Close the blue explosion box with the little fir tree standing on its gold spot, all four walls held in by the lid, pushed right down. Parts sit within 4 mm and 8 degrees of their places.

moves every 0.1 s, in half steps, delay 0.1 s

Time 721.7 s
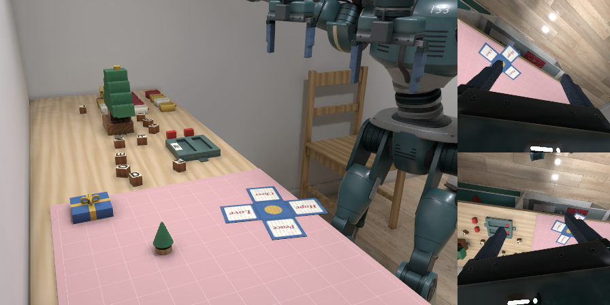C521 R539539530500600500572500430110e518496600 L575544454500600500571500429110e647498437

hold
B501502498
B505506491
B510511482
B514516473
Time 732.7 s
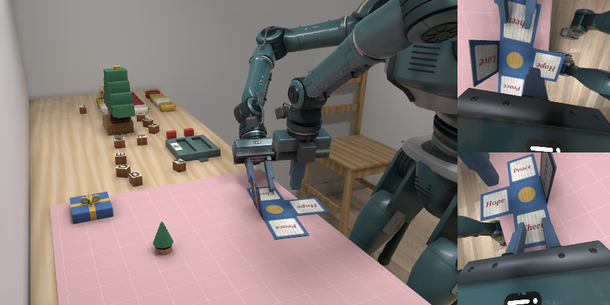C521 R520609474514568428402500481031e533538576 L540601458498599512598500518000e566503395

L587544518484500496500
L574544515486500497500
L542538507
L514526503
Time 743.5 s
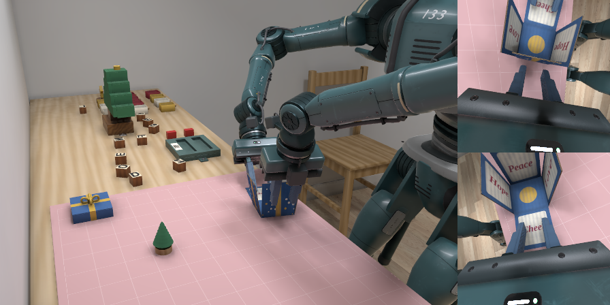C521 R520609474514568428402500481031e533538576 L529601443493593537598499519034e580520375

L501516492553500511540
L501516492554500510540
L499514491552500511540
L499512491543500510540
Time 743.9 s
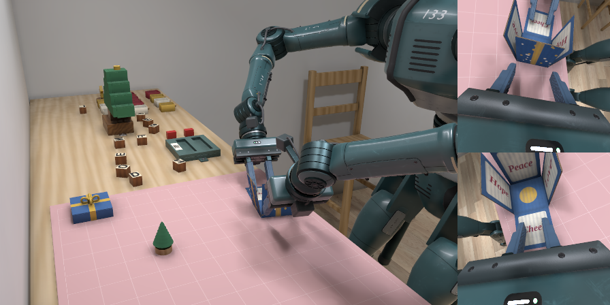C521 R520609474514568428402500481031e533538576 L529604441487570570598499520070e594535367

L500508494536500507536
L501504496519500505500
hold
hold
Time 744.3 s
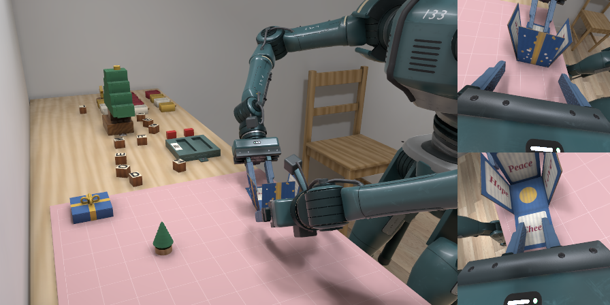C521 R520609474514568428402500481031e533538576 L529605440483553583598500520106e601546366

hold
R500494506506500500484 L496504518
R500482513516500504500 L492508538
R497482518529500507500 L490510554
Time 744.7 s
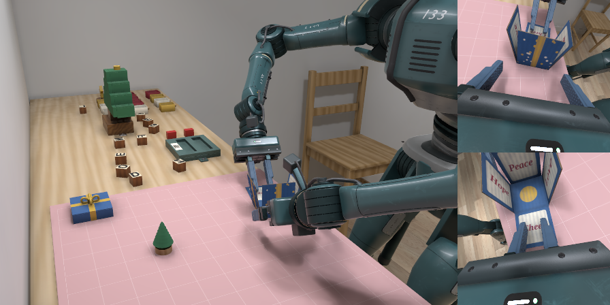C521 R520609475513570430402500481021e532536576 L528606442483553583598500520110e600546367

R497494526546498509500 L488512562e462506522
R494502532554500510500 L490512556
R493504536554500510500e486438439 L491508541500500500464
R492502538554500510500e492474454 L495504524
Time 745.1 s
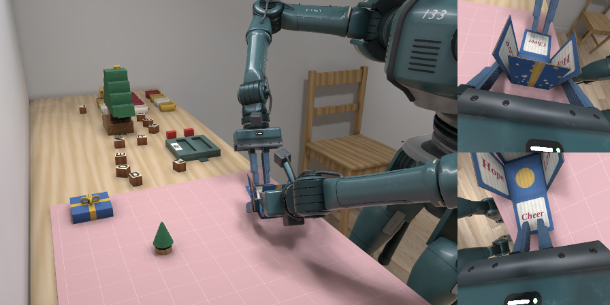C521 R519607481508590457402500481015e528517566 L526608454483553583598500520110e593548371

R490502537552500511500e493480450
R492506533548500509500e493492450
R497512526540500507500e494502453
R499518515524500505500e496508466
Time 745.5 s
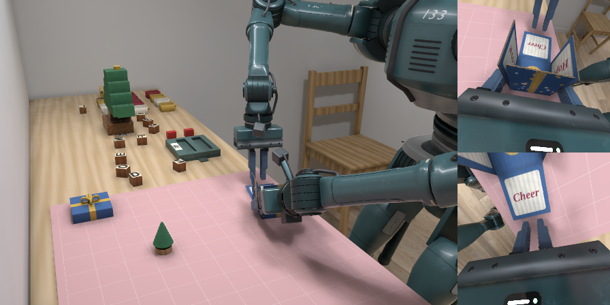C521 R518608489501600493402500480015e526513555 L526609456484553583598500520077e591549372

R500520506
hold
R500506500
hold
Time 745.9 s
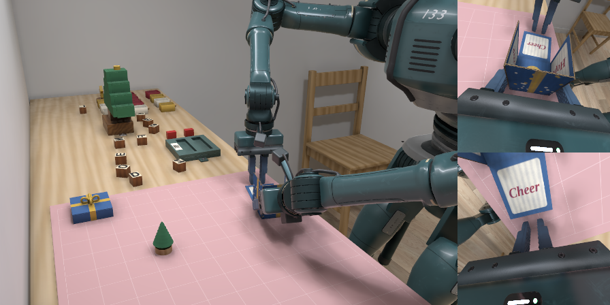C521 R517611490500600500402500480015e525514551 L526609456484553583598500520075e591548372

hold
R500504494500498500500
R500508487
R503508480498498499500
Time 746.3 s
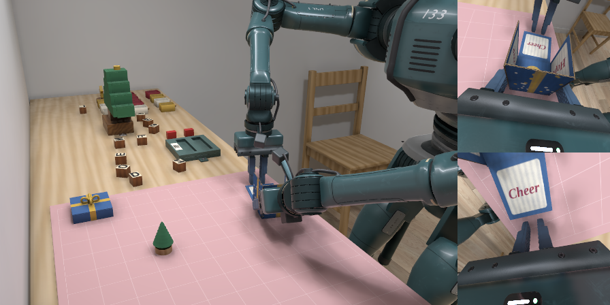C521 R517612490500600501402500480015e525515550 L526609456483553583598500519075e591548372

R505508474
R504506478
R503502486
R503498493
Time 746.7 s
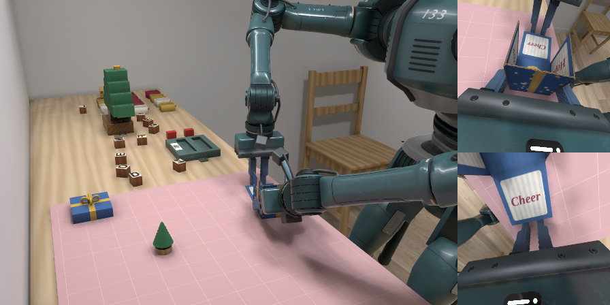C521 R518612487500600501402500479015e525515548 L526609456483553583598500520075e591549372

R502490494
R502482494
R503478493
R502470488
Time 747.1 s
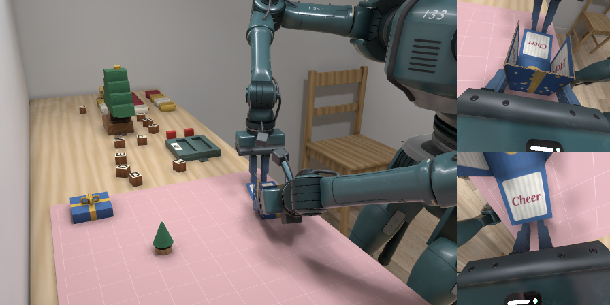C521 R518609486500600500402500479015e525514548 L526609456484553583598500520075e592548372

R504462482
R505462476
R506462472
R508462467490500498500
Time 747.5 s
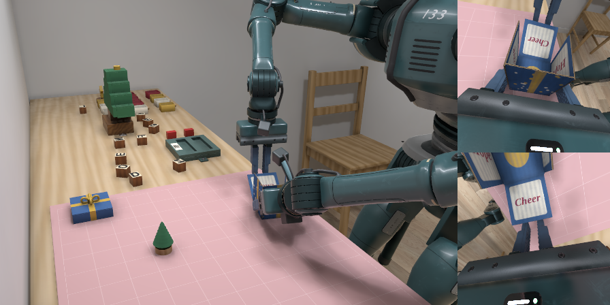C521 R519601483500600500402500479015e526510547 L526609456483553583598500520075e592548372

R508464462481500495500
R510476457471500493500
R511492448466500494500e499516521
R512510440466500494500e496530509
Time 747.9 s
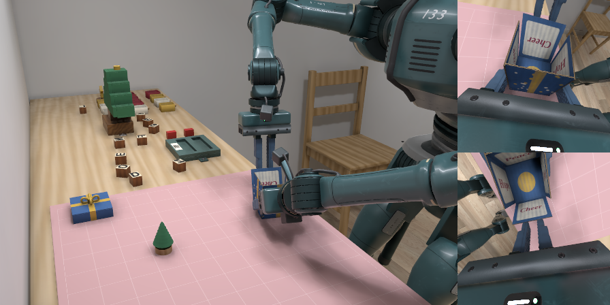C521 R521595474503599484402500479015e526510549 L526609456483553583598500520075e591549372

R513522437469500493500e495538496
R513534443481500495500e495542474
R513538449e496532458
R507538464
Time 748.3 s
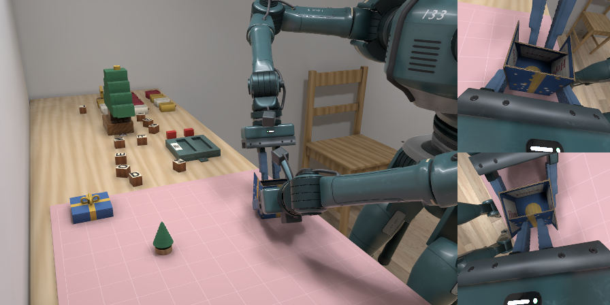C521 R523601462507594467402500479015e525517548 L526609456483553583598500520075e592549372

R503534480
R504524484
R505510481
R503502486
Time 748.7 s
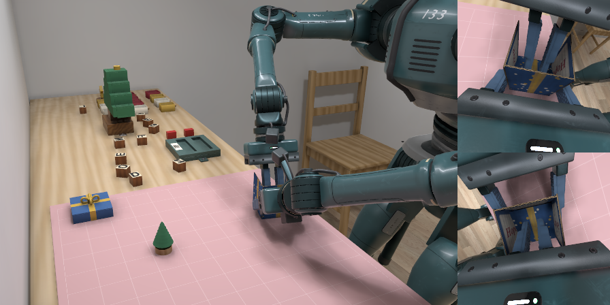C521 R525607456507594467402500479015e525522541 L526609456483553583598500520075e591548372

R501498498
R496484516
R494470528
R492462533
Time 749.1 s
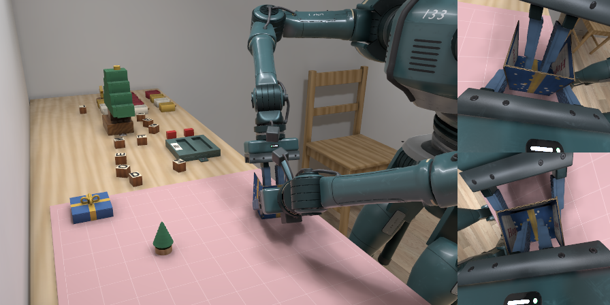C521 R524605457507594467402500479015e525521541 L526609456483553583598500520075e591548372

R491464535
R492472538
R491478541
R487472551
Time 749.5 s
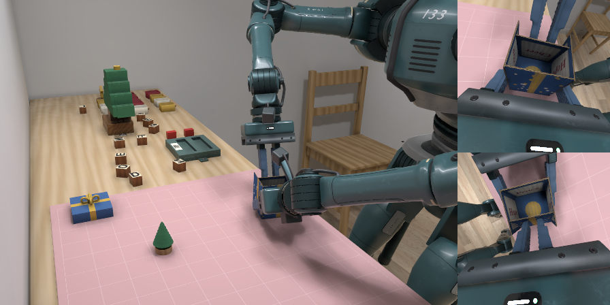C521 R523598465507594467402500479015e525516550 L526609456484553583598500519075e591548372

R489464553
R494476534
R498492512
hold
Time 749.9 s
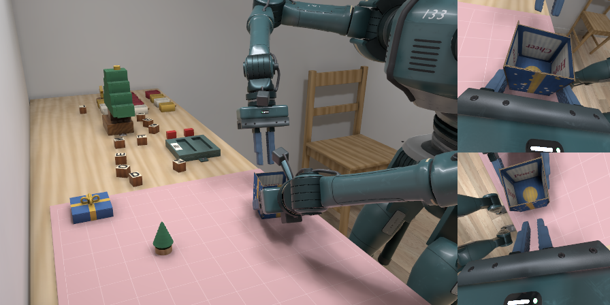C521 R521592474507594466402500479015e527513560 L526609456484553583598500519075e591548372

hold
hold
R484482509500504500540 L500502500500500500535
R460466521502512501540
R424470542504528501540e509480527
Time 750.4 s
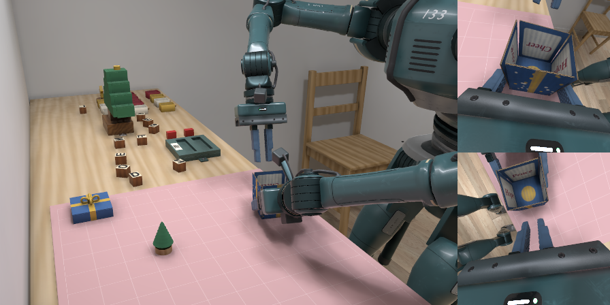C521 R518589475506594467402500481021e527512561 L526609456484553583598500519085e591549372

R397484558506544500535e509486527 L501498496
R381492567506550500500e508494524 L505492470
R382496569506550500500e504502517 L510486444
R382496569506548500500e500504504 L515482431
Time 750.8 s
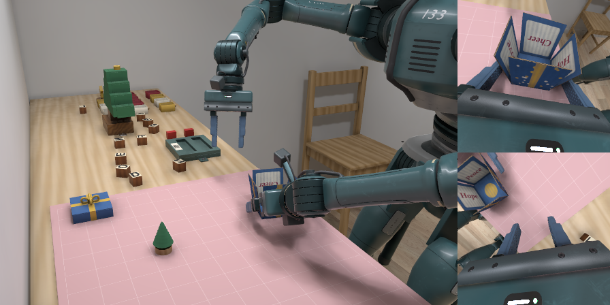C521 R496586488496595470401500513057e529510567 L526608452483553583598500520110e593548371

R382498569505548498500e496506492 L516476435
R383496567505548498500 L508442462
R388496565504546500500 L500408496502502501500
R409498554504538500500 L493402529500510500500
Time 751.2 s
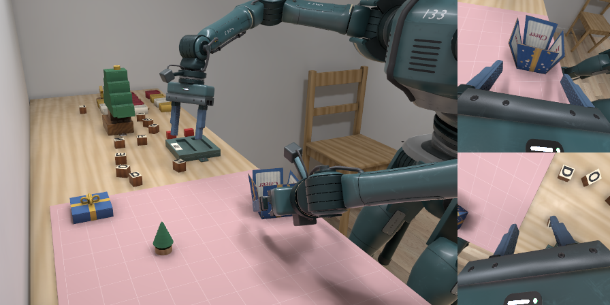C521 R470585502488597477412501548060e528511566 L529598441483553583598500520110e601543366

R433498541504528500500 L487416557500520500500
R464500521502514501500 L483448585501530498500
L479478601501536498500
R498500499 L476490609500540500500e397506577
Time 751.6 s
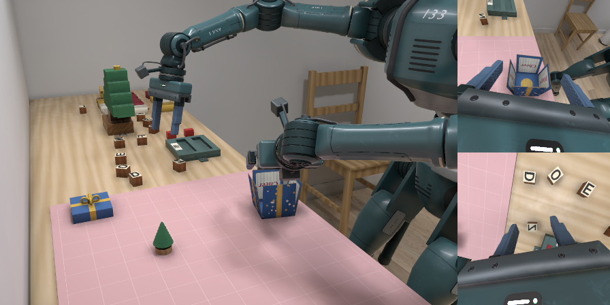C521 R458584510485597481422500562060e527515561 L526583455498553585600499502110e592538368

L476494609500538500500e401504589
L477494607500538500500e409504600
L480494604502536501500
L484496584501528503500
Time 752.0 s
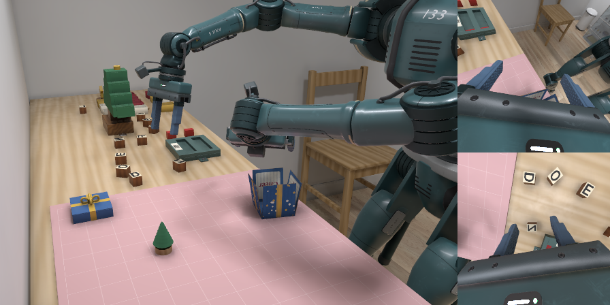C521 R458584510485597481421500562060e527515561 L520582479524553582596499472110e570539388

L489498558499520502500
L493498529500512500500
hold
hold
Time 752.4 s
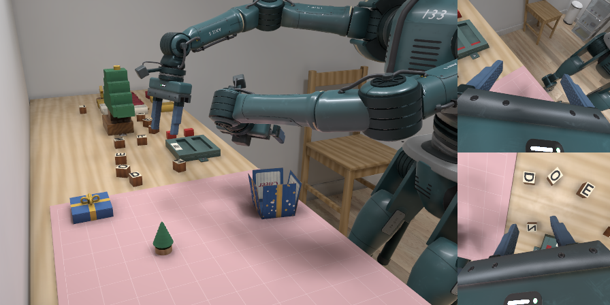C521 R458584510485597481421500562060e527515561 L518581489534553578592500460110e560540404

hold
B500499503
B501498513
B501496526
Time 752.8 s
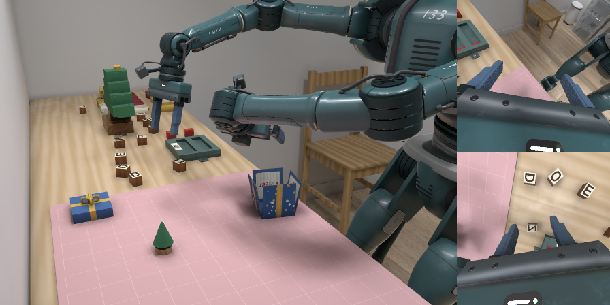C521 R458584509485597481421500561060e526515561 L518581489533553578592500461110e560540404

B502495539
L500500500 B503493550
B504492560
B504491567
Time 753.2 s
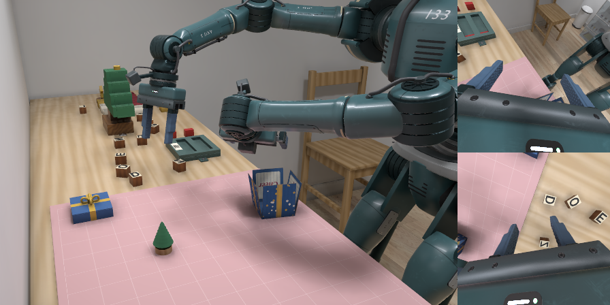C521 R456584489487597479414500551060e518515551 L518581477523553582596500473110e569540399

B505490572
B505490574
B505490574
B504490570
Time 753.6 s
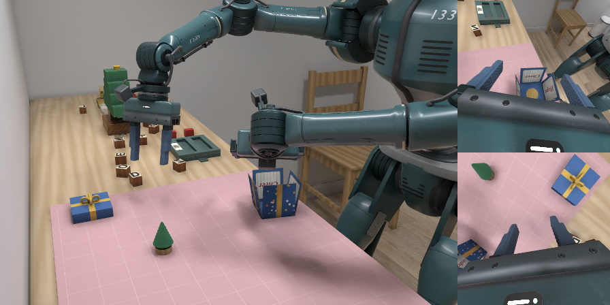C521 R458584455492597477405500531060e505515529 L521581457504553585600500495110e588540392

B504491565
B503492556
B503494546
B502496534
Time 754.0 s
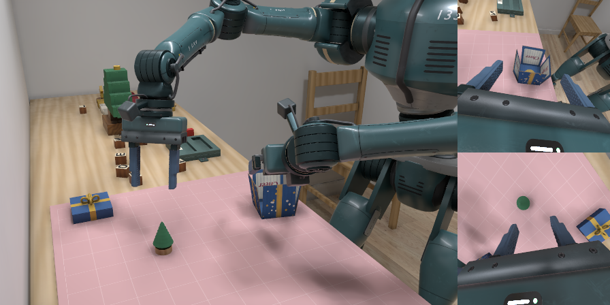C521 R465584426497597476401500512060e498515508 L527581440488553584599500514110e606540389

B501497521
hold
hold
hold
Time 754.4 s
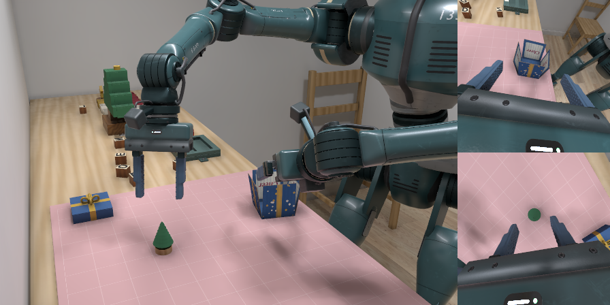C521 R469584419498597476400500507060e496515500 L530581436484553584598500519110e613540389

hold
R500502500
R501518498
R502536494
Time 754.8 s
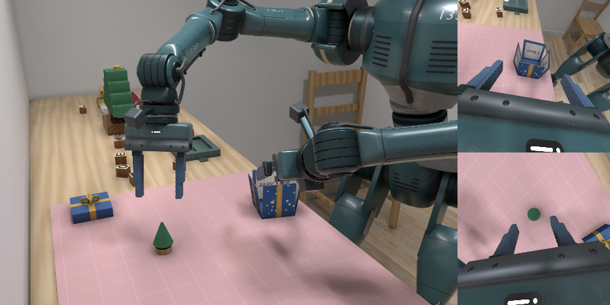C521 R468585419498597475400500507060e496515500 L530581436484553584598500519110e612540389

R505544493
R504540495
R503526499
hold
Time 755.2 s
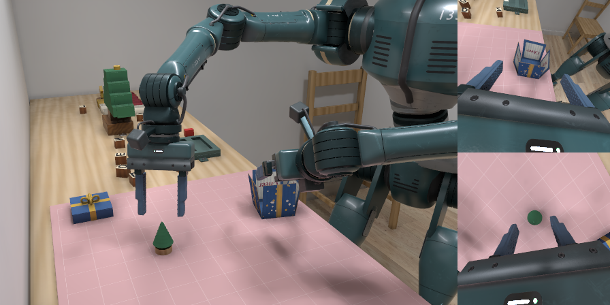C521 R469593418498597476400500507060e497519498 L529581436484553584598500519110e612540389

hold
hold
R499522502
R499548502
R501566498
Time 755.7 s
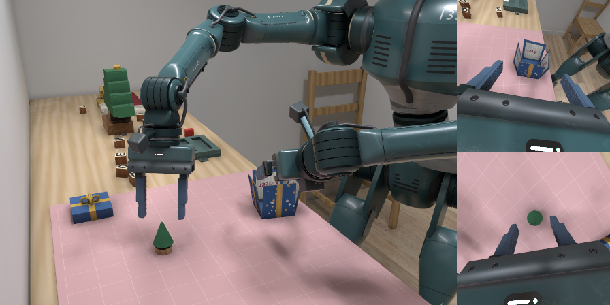C521 R469595418498597475400500507060e497521498 L530581436484553584598500519110e612540389

R500568494
R500550494
R499526497500500500500
R500510500
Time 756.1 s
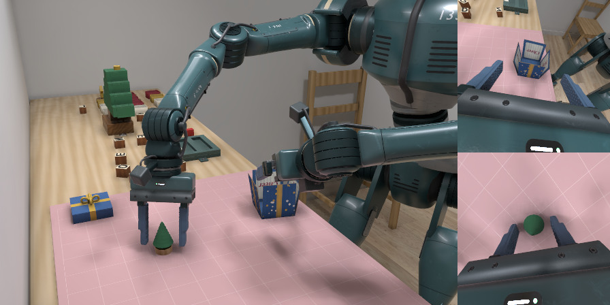C521 R469609417498597476400500507060e499529494 L529581436484553584598500519110e612540389

hold
hold
R500498500500500500474
hold
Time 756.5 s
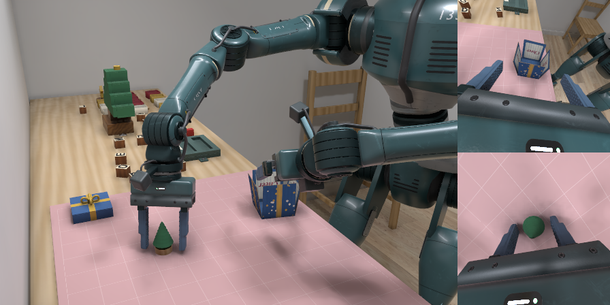C521 R469610417498597476400500507060e499530494 L530581436484553584598500519110e612540389

hold
hold
hold
hold
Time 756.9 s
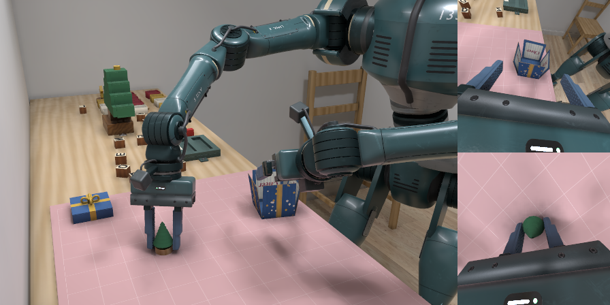C521 R469610417498597476400500507037e499530494 L530581436484553584598500519110e612540389

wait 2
R500480500
R500456500
R498430499
R501414498
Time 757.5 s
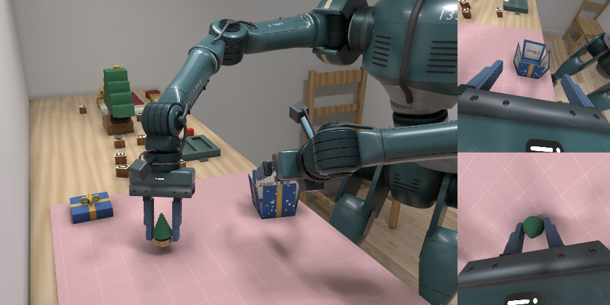C521 R469603417498597475400500507037e499527495 L529581436484553584598500519110e612540389

R498424499
R500446500
R500472500
hold
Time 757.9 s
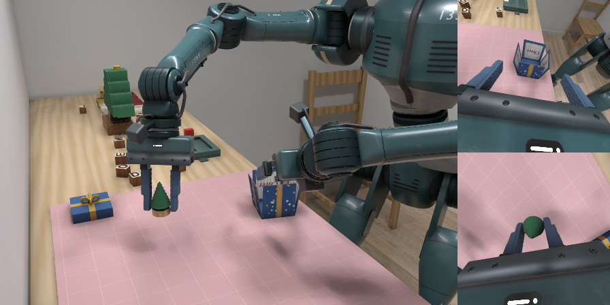C521 R469589417498597475400500507037e497519498 L530581436484553584598500519110e612540389

hold
hold
R522498515502496501500
R546496532502494501500e486466542
R570492552500490500500
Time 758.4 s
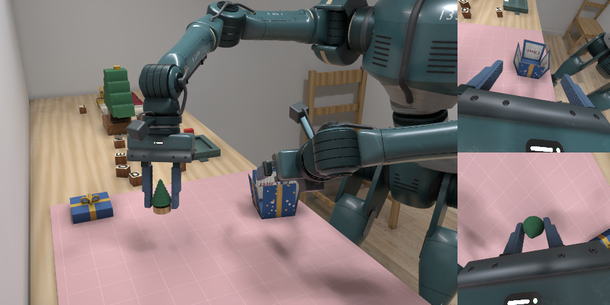C521 R471589418498597476400500506037e496517499 L529581436484553584598500519110e612540389

R591492564500486500500
R599492571500486500500
R601492572501486498500
R601492572501486498500
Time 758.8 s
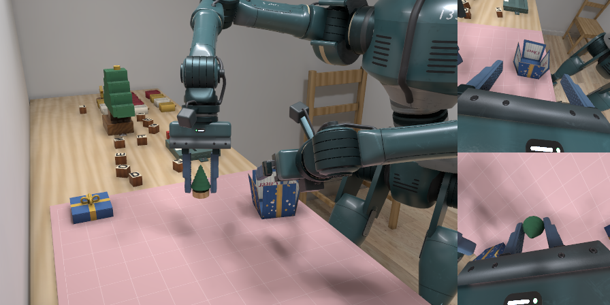C521 R489587432500597476400499497037e493508514 L529581436484553584598500519110e612540389

R600492569500486500500e500474551
R603492573500486500500e501484549
R600492569501486498500e497506548
R580494555501488498500
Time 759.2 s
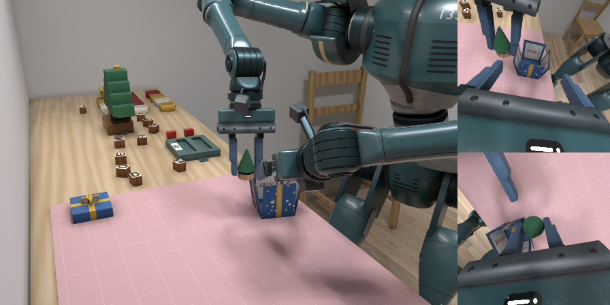C521 R512585448503597476401499487037e492503527 L530581436484553584598500519110e612540389

R554496539503492499500
R529498519
R511500506500498500500
hold
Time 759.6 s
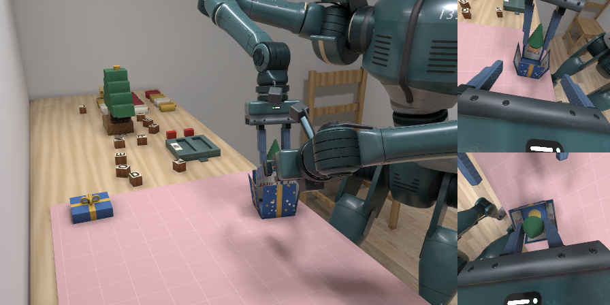C521 R524584457505597476402500481037e492505532 L530581436484553584598500519110e612540389

hold
R499526497
R501554496500498500500
R501576496
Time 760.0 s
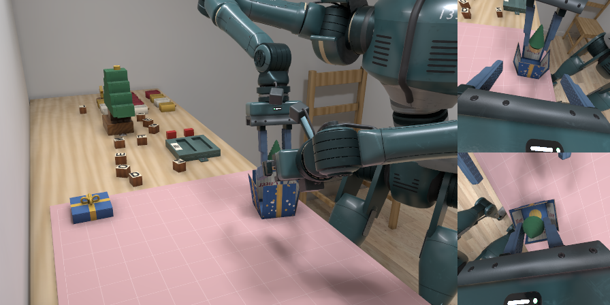C521 R525586457505597476402500480037e491506532 L530581436484553584598500519110e612540389

R501584498e492560480
R500578500e495558485
R501566503e498538482
R502542501e499520487
